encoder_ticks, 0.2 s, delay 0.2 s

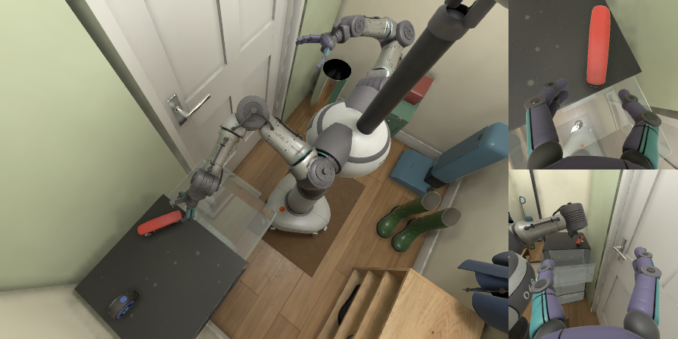R joints 144 85 69 139 -25 -26 43, 235 -95 1194, 29 95 -7, 94 -27 21, 83, tips 0 -50 96, 8 49 97, -8 49 97. L joints 112 -7 -74 111 103 -44 37, 291 481 978, 28 52 -80, 88 -47 1, 55, tips 0 34 96, 8 -32 97, -8 -32 97. Torso joints 316. Camera 19 481 1708, 22 -31 -92, -80 -60 1
3682,3016,2834,3631,1762,1750,2537,83,0,-50,96,8,49,97,-8,49,97,3327,1966,1211,3311,3224,1550,2470,55,0,34,96,8,-32,97,-8,-32,97,316

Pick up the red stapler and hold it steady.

3681,3016,2833,3631,1763,1750,2537,83,0,-50,96,8,49,97,-8,49,97,3319,1972,1222,3286,3217,1559,2496,56,0,34,96,8,-33,97,-8,-33,97,316
